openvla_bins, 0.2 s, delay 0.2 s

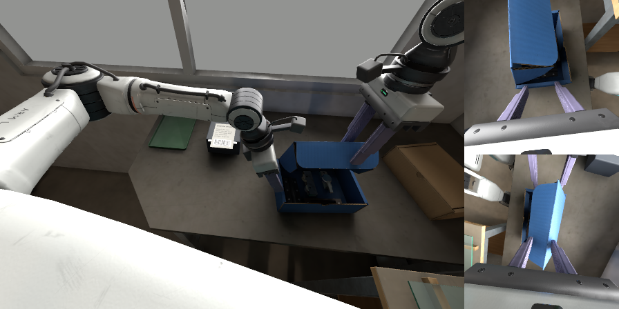R 291 -11 420, 0 64 76, 2 -76 64, 49. L 128 62 508, 40 56 73, 1 79 -61, 70. Base. Head 17 53. Camera 1271, 0 -61 -80

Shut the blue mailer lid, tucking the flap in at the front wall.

128 147 134 142 128 127 95 128 128 128 128 128 128 140 128 128 128 128 128
